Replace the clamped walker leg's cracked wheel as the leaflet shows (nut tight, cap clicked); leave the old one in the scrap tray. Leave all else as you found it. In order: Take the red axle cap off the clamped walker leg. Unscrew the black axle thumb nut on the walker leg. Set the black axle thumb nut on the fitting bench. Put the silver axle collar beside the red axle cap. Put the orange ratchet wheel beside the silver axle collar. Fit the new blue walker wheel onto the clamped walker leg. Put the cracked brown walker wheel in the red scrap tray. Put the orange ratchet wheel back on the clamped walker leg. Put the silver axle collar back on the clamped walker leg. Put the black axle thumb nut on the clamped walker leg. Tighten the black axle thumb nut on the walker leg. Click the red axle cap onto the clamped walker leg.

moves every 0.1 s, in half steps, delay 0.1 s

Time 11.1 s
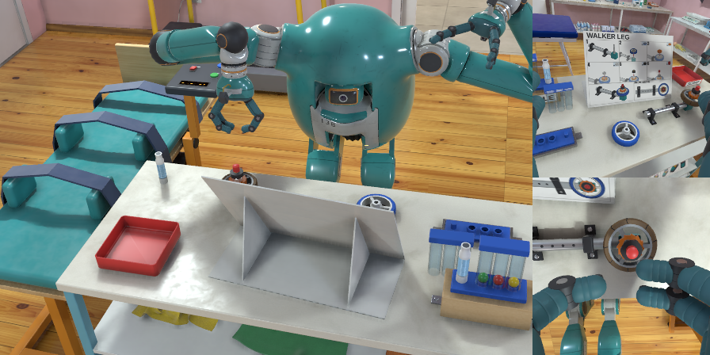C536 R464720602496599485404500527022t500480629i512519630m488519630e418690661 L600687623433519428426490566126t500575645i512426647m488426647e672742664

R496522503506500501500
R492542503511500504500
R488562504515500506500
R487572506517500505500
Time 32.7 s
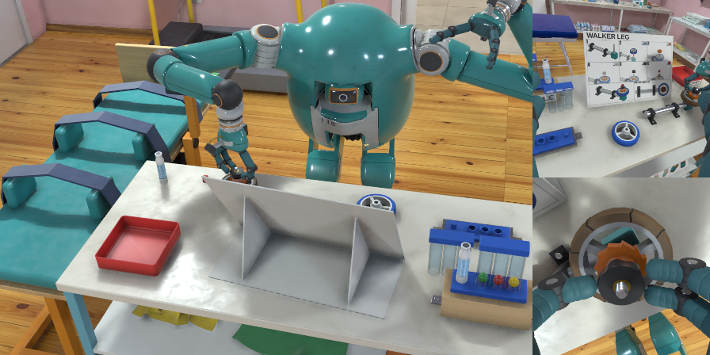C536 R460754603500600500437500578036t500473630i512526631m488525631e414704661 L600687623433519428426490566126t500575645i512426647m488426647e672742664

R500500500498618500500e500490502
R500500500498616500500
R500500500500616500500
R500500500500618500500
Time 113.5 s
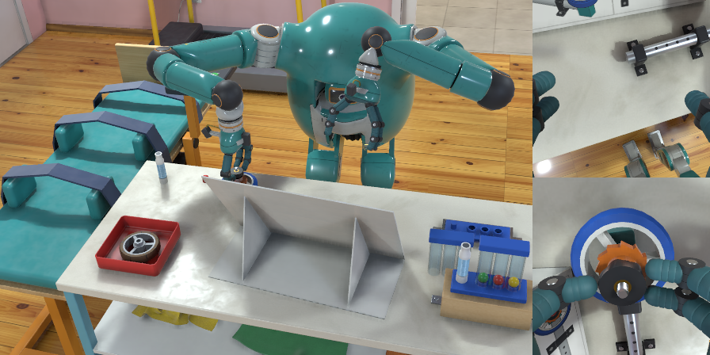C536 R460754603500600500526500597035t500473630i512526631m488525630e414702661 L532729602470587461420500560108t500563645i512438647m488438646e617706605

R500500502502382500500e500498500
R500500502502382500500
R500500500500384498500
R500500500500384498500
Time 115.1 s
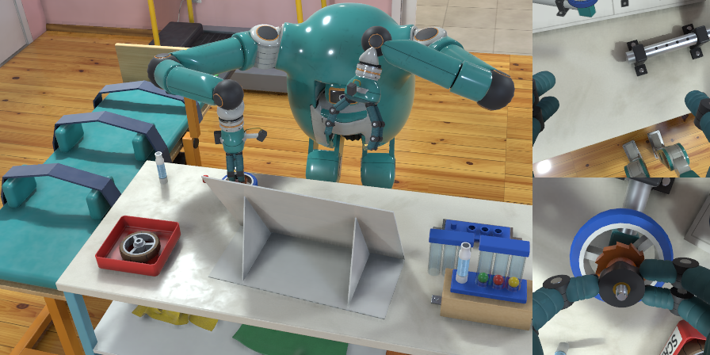C536 R460754603500600500503500400029t500476630i512521631m488522631e414707661 L532729602470587461420500560108t500563645i512438647m488438646e617706605

R500500500500610500500t500511494i500492496m500491496
R502500500500618500500t500518490i500487493m500486493
R500500500498618500500t500518489i500486492m500485492e500488502
R500498498498618502500t500519489i500484492m500483492
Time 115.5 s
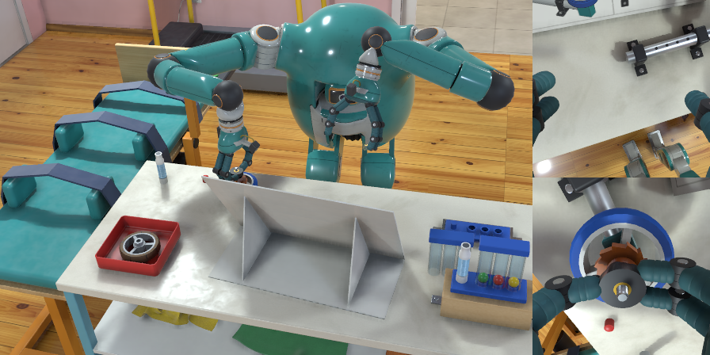C536 R460754603500600500430500429025t500478629i512519630m488520630e414707661 L532729602470587461420500560108t500563645i512438647m488438646e617706605

R500498498500618502500t500518490
R500498500500618500500
R500498500498618500500i500485493
R500498500498618500500e500490502
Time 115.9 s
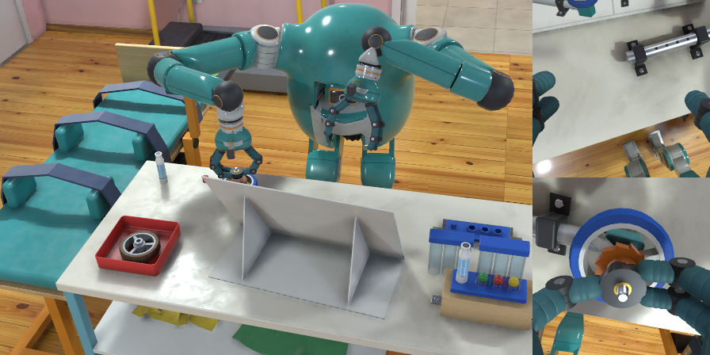C536 R460754603500600500401500510024t500478629i512519630m488520630e414706661 L532729602470587461420500560108t500563645i512438647m488438646e616706605

R500498500498618500500t500517491m500485493
R500498500500618500500i500486493
R500498500500616500500t500516491
R500498500500618502500t500516492i500487494m500486494e502490500
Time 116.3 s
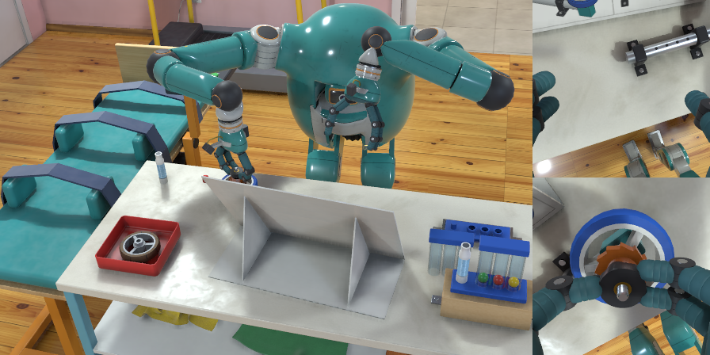C536 R460754603501600500446500584024t500478629i512519630m488520630e414704661 L532729602470587461420500560108t500563645i512438647m488438646e616706605

R502498500498618502500t500515492
R502498500498618500500
R502498500500618500500
R502498500500618500500e502490500
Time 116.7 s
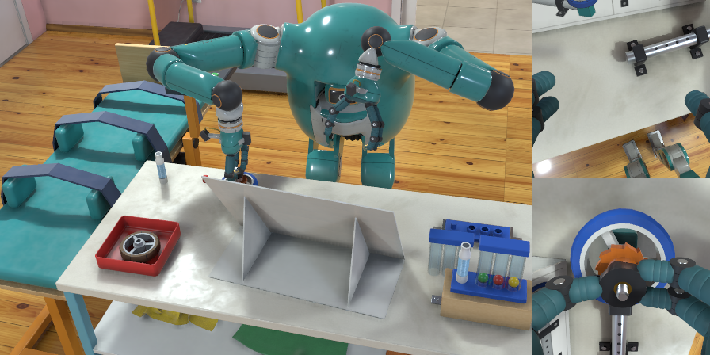C536 R460754603500600500532500595025t500478629i512519630m488520630e414703662 L532729602470587461420500560108t500563645i512438647m488438646e616706605

R502500500498618500500m500487494
R502498500498618500500t500514493
R502498500500616502500
R502500500500616502500t500511495i500490496m500490496e504486497
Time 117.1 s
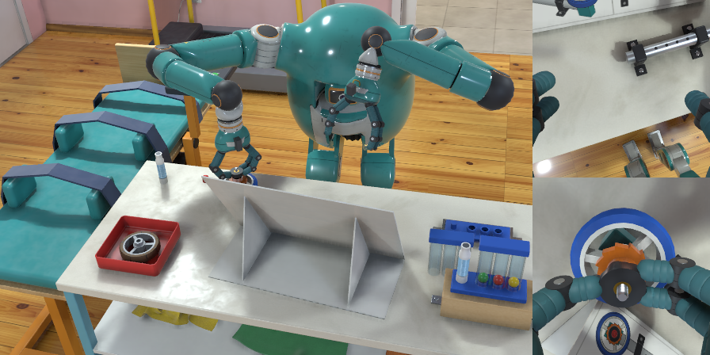C536 R460754603500600500594500534025t500478629i512519630m488520630e414701662 L532729602470587461420500560108t500563645i512438647m488438646e617706605

R502500498500618500500t500504498i500497499m500496499
R502498498498610500500t500499500i500501500m500501500
R500500498498568500500t500498499i500502500m500502500
R500500498500524500500t500498499i500504500m500504500
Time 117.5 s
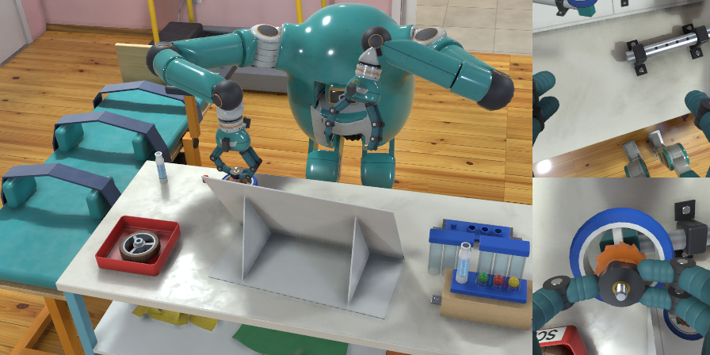C536 R460754603500600500589500455028t500476630i512520631m488521631e414699662 L532729602470587461420500560108t500563645i512438647m488438646e617706605

Rt500497500i500504500m500504500
Rt500498500
Rt500498500
R500500500500492500500t500500499i500502500
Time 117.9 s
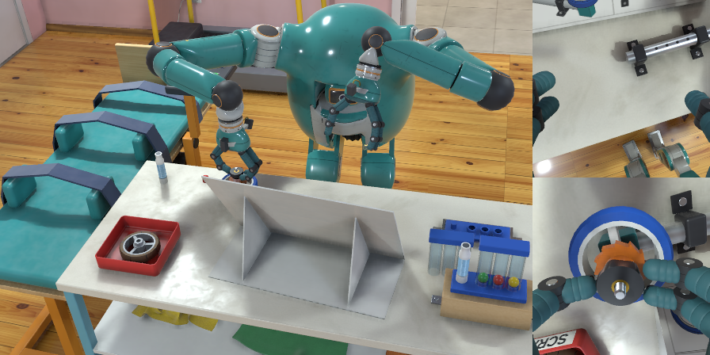C536 R460754603500600500587500451035t500473629i512524631m488525631e414699662 L532729602470587461420500560108t500563645i512438647m488438646e617706605

R500500500500450500500t500501500m500501500
R500500500500406500500
R500502500502386500500t500500501
R500500500502382500500
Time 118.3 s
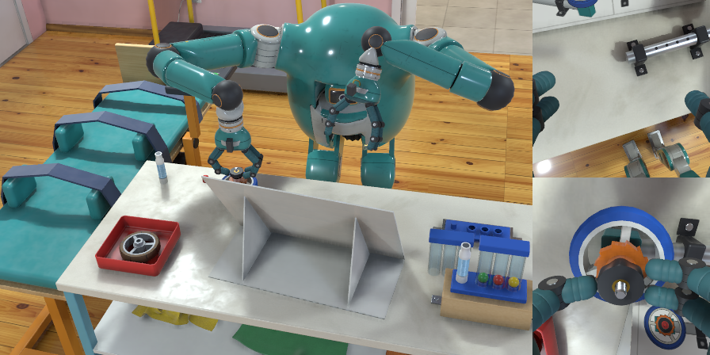C536 R460754603500600500600500496035t500473629i512526631m488526631e414700662 L532729602470587461420500560108t500563645i512438647m488438646e617706605

R500500500500382500500e500500500
R500500500500384500500
R500500500502382500500
R500502500502382500500
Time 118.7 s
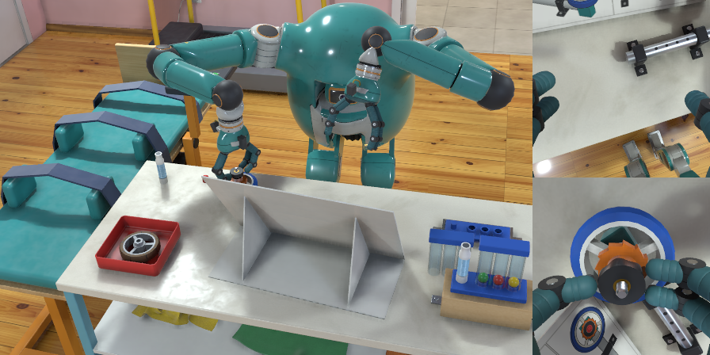C536 R460754603500600500565500576036t500473630i512526631m488526631e414701662 L532729602470587461420500560108t500563645i512438647m488438646e617706605

R500500500500384498500
R500500500500382500500
R500498500500382500500e502500498
R502500500502382500500
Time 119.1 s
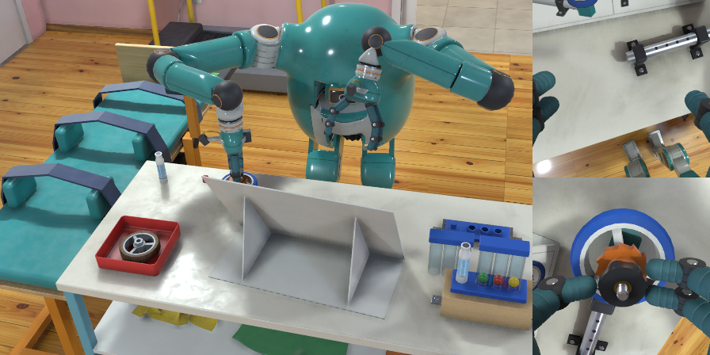C536 R460754603500600500481500598036t500473630i512526631m488526631e414704661 L532729602470587461420500560108t500563645i512438647m488438646e617706605

R502500500502382500500
R500500500500384500500
R500500500500384498500
R500500502502382498500e500500500
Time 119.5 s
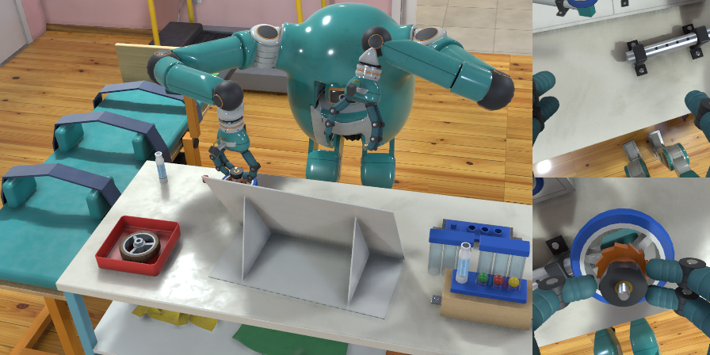C536 R460754603500600500412500547036t500473630i512526631m488526631e414705661 L532729602470587461420500560108t500563645i512438647m488438646e617706605

R500500500502382500500
R500500500500382500500
R500500500500382500500
R498500500500384500500
